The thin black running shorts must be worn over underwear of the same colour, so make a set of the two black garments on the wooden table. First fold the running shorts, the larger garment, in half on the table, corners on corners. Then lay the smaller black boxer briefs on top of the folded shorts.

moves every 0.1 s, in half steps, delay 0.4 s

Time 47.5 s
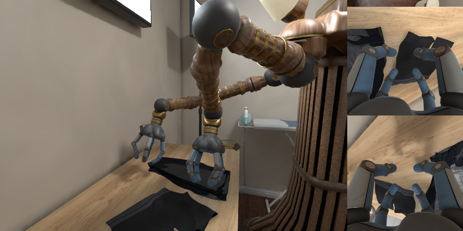C509 R465589466474592472596526498066t500457679i542500679m500543679r458500679e553522564 L529591417484592465544475414066t500543679i543500679m500457679r457500679e533463359

R552516426516502485500 L508516467522482496500
R552522426515502487500 L508522467521482495500
R549524428515502487500 L510524468520484496500
R544522437512502490500 L509524473517486496500
R536520449508502491500 L509522478514488497500
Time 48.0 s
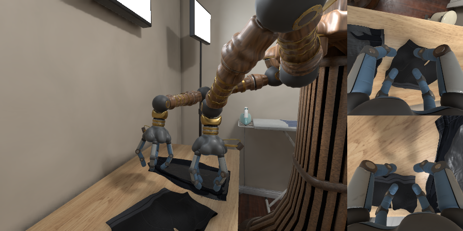C509 R477591447487598487599512498066t500457679i542500679m500543679r458500679e549516543 L531591409494598483557489419066t500543679i543500679m500457679r457500679e554463339

R528516463505502494500 L508516485510492498500
R521510474504500496500 L504512490506496500500
R514504488 L504506496503498500500
L503500500
hold
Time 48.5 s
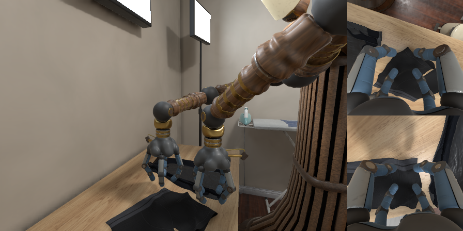C509 R488597430498600498600502497066t500457679i542500679m500543679r458500679e551515517 L533598401499600498568499426066t500543679i543500679m500457679r457500679e572468327

R501498501
hold
L501500501
R503508503 L493508502
R503522503503500500500 L483520501
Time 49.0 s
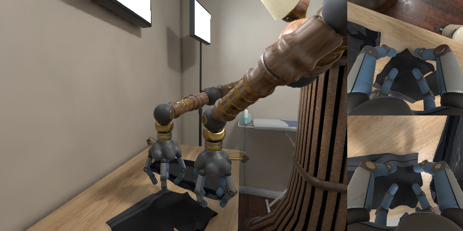C509 R490598428500600499600500497066t500457679i542500679m500543679r458500679e553516512 L533599400499600500569501427066t500543679i543500679m500457679r457500679e576469326

R503540503 L475536501500498497500
R501548501 L472548501
R500544503 L480544501500500500500
R503534503 L490530502e486526503
R504520501 L497518500e490518505
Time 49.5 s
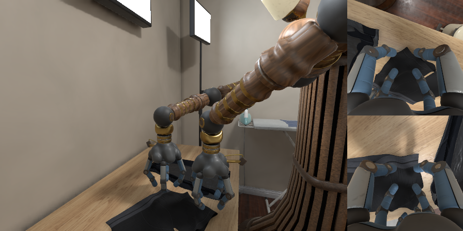C509 R490602428500600500600500497066t500457679i542500679m500543679r458500679e554517510 L531602400500600500569500427066t500543679i543500679m500457679r457500679e574472326

R504512501e506500481 L501512501e493512502
L503506500
R504504501
hold
Rr499500500 Lr500501500
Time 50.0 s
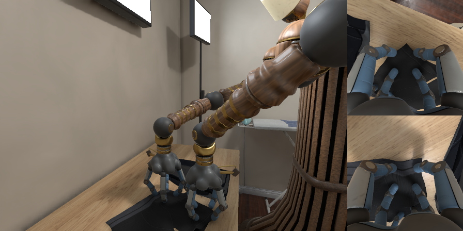C509 R490612428500600501600500497066t500457679i542500679m500542679r458500679e556521506 L526612400500600500569500428066t500543679i543500679m500457679r457500679e569480327

Ri501501500 L503502503
hold
Rt500502500i498501500m500499500r501500500 Lt500498500i497500500m499502500r501501501
Rt500505500i496500500m500496500r504500500 Lt500495500i494500500m500504500r504500501
R503504503 Lm500504500
Rt500505500i496500500m500496500r504500500 Lt500495500i494500500m500505500r505500500
Rt500505500i496500500m500496500r504500500 Lt500495500i494500500m500505500r505500500
Rt500505500i496500500m500496500r504500500 Lt500495500i494500500m500505500r505500500
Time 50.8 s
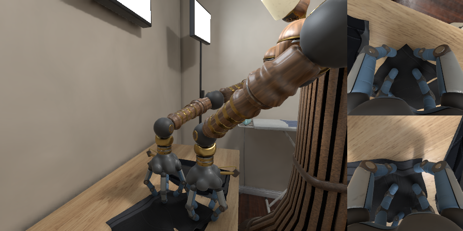C509 R490612428500600501600500497064t500458679i542500679m500542679r458500678e556521506 L526612400500600500569500427064t500542679i542500679m500458679r457500679e569481327

Rt500505500i496500500m500496500r505500500 Lt500495500i494500500m500505500r505500500
Rt500505500i496500500m500496500r505500500 L503504500t500495500i494500500m500505500r505500500
Rt500506500i496500500m500496500r505500500 Lt500495500i494500500m500505500r505500500
Rt500506499i495500500m500495500r506500499 Lt500495500i493500499m499506500r505500500
Rt500506499i495500500m500495500r506500499 Lt500495500i493500499m499506500r506500500
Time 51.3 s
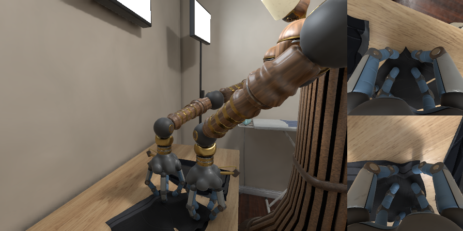C509 R490612428500600501600500497053t500465679i537500678m500537679r463500679e556521506 L526612400500600500569500427052t500534679i534500679m500463679r462500679e569481327

Rt500506500i495500500m500495500r506500500 L504502501t500494500i493500500m499506500r506500500
Rt500505500i494500500m500494500r505500500 Lt500494500i494500500m500506500r506500500
R503506503500502500500t500505500i494500500m500494500r506500500 L501504501t500494499i493500499m500507499r507500499
R503506503t500506499i498500499m501493499r507500499 Lt500494499i492500499m500502499r507499499
R503504503t500506500m501493499r507500499 L503504500t500494499i493500499r507499499
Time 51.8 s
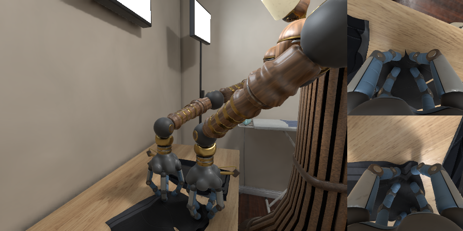C509 R490612428500600501600500497040t500473679i533500679m500533679r469500679e556521506 L526612400499600500569500427038t500526679i525500679m500469679r468500679e569481327

Rt500505500m501493499r507500499 Lt500494500i492500499m500501499r506499500
R503504503t500505500m501494500r507500500 Lt500494500i498500499r506500500
Rt500506500m501494500r507500499 L500502500t500494499r506500499
R502506504t500506500m500493499r503500499 Lt500493499r507500499
Rt500506499m500497499 Lt500498499r506500499
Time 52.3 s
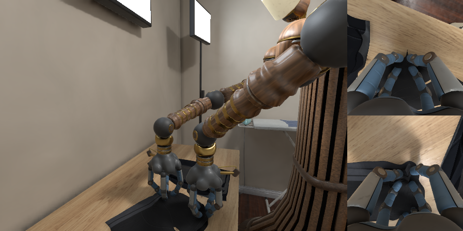C509 R490612428500600501600500497026t500481679i531500679m499526679r475500680e556521506 L527612400500600500569500427028t500518679i518500680m500471680r476500679e569481327

R502504504t500507499 Lm500502499r506500499
Rt500507499m500499499 L501504501t500487493i483500491m500517492r516501491
Rt500506499 Lt500476485i467500478m500532481r531501479
Rt500507500 Lt500467477i457500465m500543470r542501466
Rt500508498i492500497m500490496r510499495 Lt500472479i462500468m501534475r539504468
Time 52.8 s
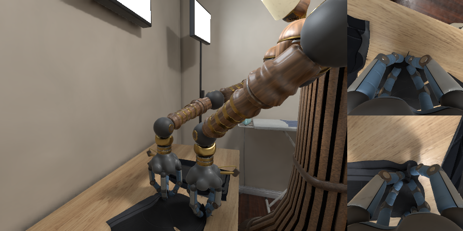C509 R490612427500600500600500497014t500488680i531500679m500522680r477500680e556521506 L526612400500600500569500428024t500514680i518500680m500470680r481499680e569480327

Rt500518488i474500487m500473485r528499484 Li463500469m503530478r537506470
Rt500527477i460499475m500459471r541499471 Lr536506470
R504504504t500530474i460498472m499456466r540500469 L501502501
Rt500530476i465498475m499459468r537501471
hold
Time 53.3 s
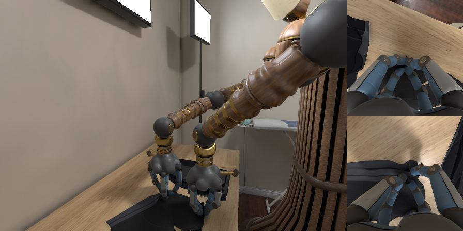C509 R490612428500600500600500497007t500496680i530501679m500522679r479501679e556521506 L527612400500600500569500428004t500508677i510500676m497484673r488494676e568481327

hold
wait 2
R505486507500498500500 L502480504500498500500
R505466510500496500500 L503452508500496500500
R503442514500494500500 L505426513500494500500
R503428514500492500500t500529477 L506406517500492500500e512432505
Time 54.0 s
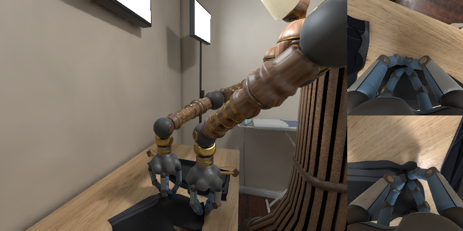C509 R490612428500600500600500497001t500497678i519502675m501517677r488500675e556521506 L527612400500600500569500427004t500508677i510500676m497484673r488494676e569481327

R505422515500490500500 L508398518500490500500e513424509
R506422517500488500500 L508400521500488500500e515428511
R505424521501486499500 L510402525500488500500e516432512
R505426524501486499500 L511404529501486499500e513434515
R507430528499484499500 L513406536501482499500e515460508
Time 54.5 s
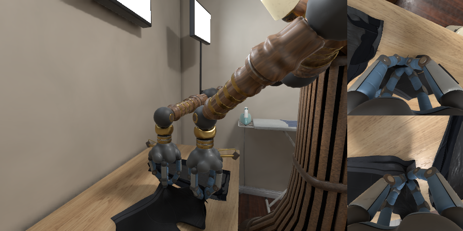C509 R490598431499600500600501503000t500497678i519502675m501517677r488499675e552516515 L527592403500600500573500432004t500508677i510500676m497484673r488494676e572465328

R507430536499480499500 L513408542501480496500e511496497
R506434544501480499500 L515412552500480494500e495522493
R506438546501480499500 L517418559500480494500e478516504
R505444554501480499500 L519428569500478494500e458520513
R506450565500478500500 L519434577498478493500e440506527
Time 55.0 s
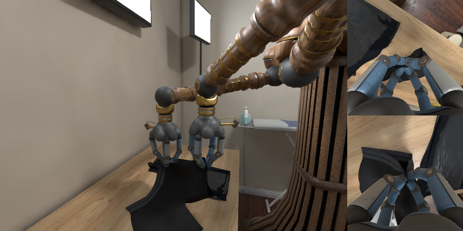C509 R491578438499600500598501518000t500497678i519502675m501517677r488499675e548507526 L530567412501600500583499444004t500508677i510500676m497484673r488494676e576452330

R506460571500478500500 L522446585498478490500e422512537
R510470575501480499500 L525460591497480492500e409520547
R515490573500488497500 L531486593497488492500e401514564
R520508570e507512566 L535508592495494493500
R526528567501498499500e511522565 L536528588496498496500
